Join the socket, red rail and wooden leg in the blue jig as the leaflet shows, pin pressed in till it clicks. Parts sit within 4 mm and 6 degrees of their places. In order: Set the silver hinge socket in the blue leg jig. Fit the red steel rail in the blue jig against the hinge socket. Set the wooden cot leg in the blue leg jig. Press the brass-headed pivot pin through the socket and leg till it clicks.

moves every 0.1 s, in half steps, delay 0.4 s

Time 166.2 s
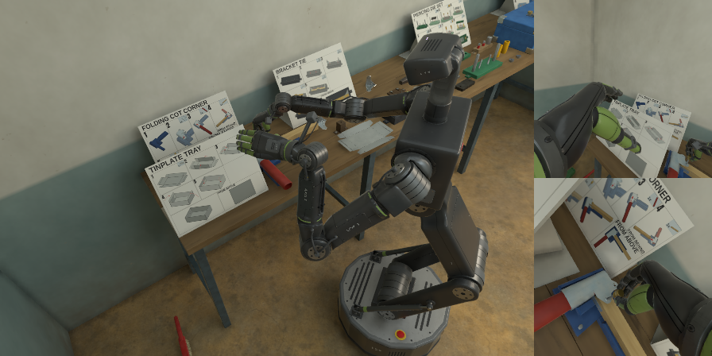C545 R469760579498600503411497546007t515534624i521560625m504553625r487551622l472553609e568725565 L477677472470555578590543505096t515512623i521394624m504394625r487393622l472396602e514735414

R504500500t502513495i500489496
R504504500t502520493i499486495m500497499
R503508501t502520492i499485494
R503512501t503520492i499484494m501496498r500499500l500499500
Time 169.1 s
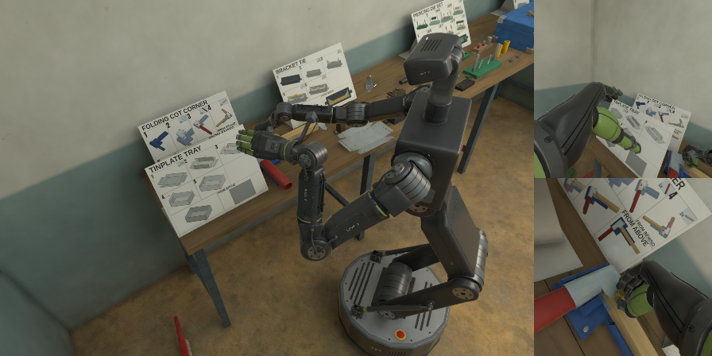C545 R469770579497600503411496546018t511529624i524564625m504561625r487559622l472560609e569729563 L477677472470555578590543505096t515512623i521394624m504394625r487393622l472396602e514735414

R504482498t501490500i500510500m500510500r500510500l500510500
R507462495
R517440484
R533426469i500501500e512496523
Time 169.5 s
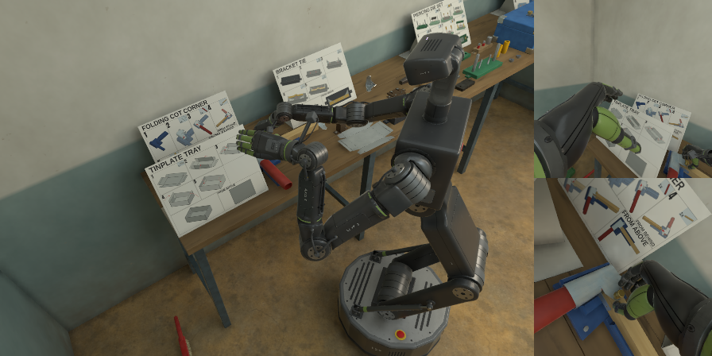C545 R469770579497600503411496546031t514524624i521570625m504570625r487570622l472572609e569729563 L477677472470555578590543505096t515512623i521394624m504394625r487393622l472396602e514735414

R550424453
R561428440
R564434436
R561440440
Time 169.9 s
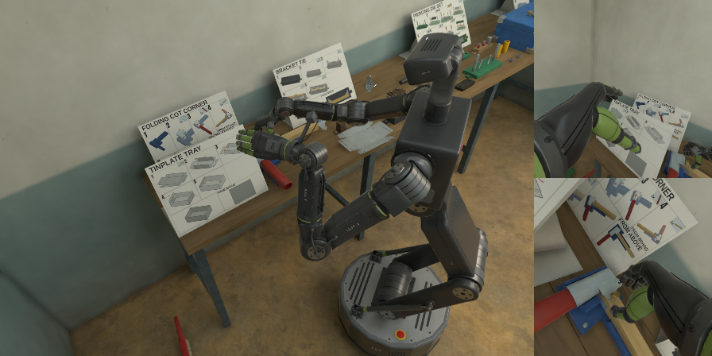C545 R471761577496600503411495546050t515514624i521579625m504580625r487579622l472581609e570729565 L477677472470555578590543505096t515512623i521394624m504394625r487393622l472396602e514735414

R545454453
R529470471
R516486487
hold
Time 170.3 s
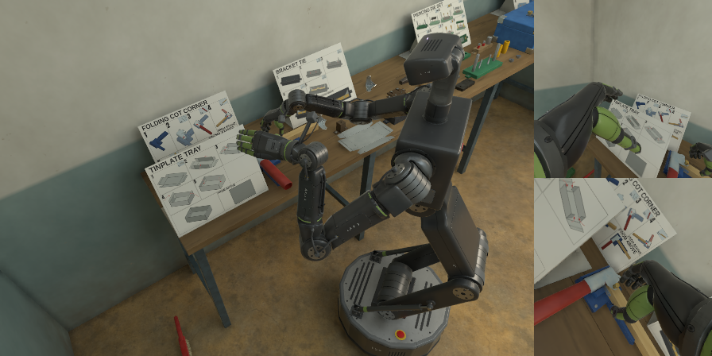C545 R483746565496600504411494546050t515514624i521579625m504580625r487580622l472581609e575731569 L477677472470555578590543505096t515512623i521394624m504394625r487393622l472396602e514735414

hold
hold
hold
hold
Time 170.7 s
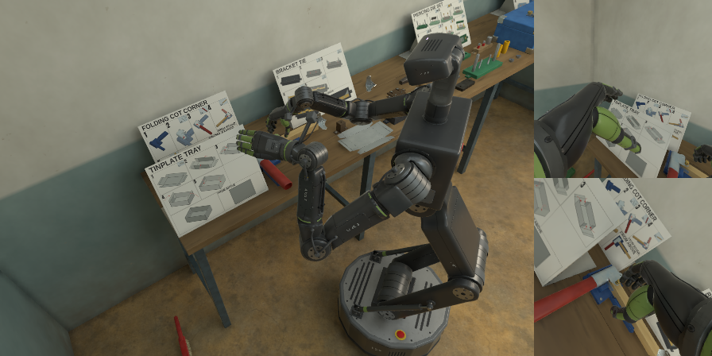C545 R488741559496600504411495546050t515514624i521579625m504580625r487580622l472581609e575731569 L477677472470555578590543505096t515512623i521394624m504394625r487393622l472396602e514735414

hold
hold
hold
hold
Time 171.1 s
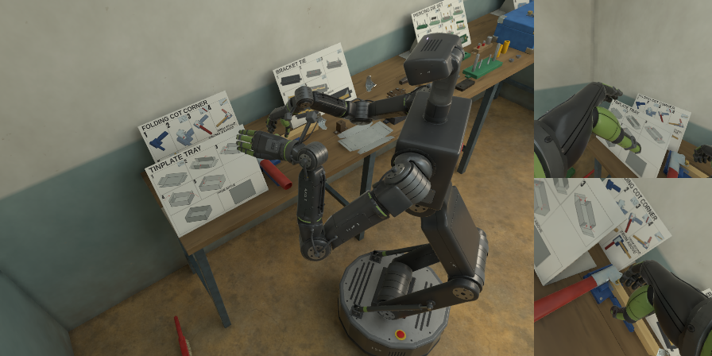C545 R488741559497600503411496546050t515514624i521579625m504580625r487580622l472581609e575731569 L477677472470555578590543505096t515512623i521394624m504394625r487393622l472396602e514735414

hold
hold
hold
hold
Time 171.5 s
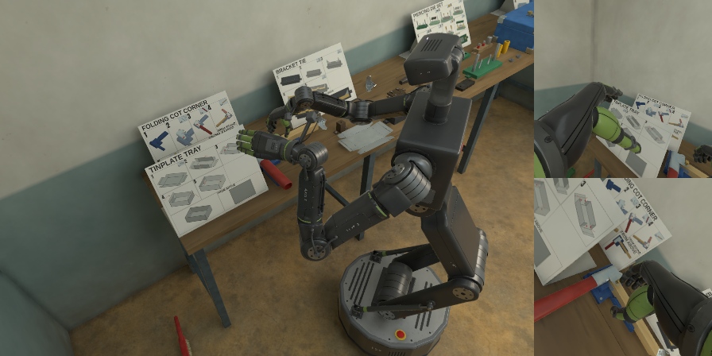C545 R488741559497600503411496546050t515514624i521579625m504580625r487580622l472581609e575731569 L477677472470555578590543505096t515512623i521394624m504394625r487393622l472396602e514735414

done
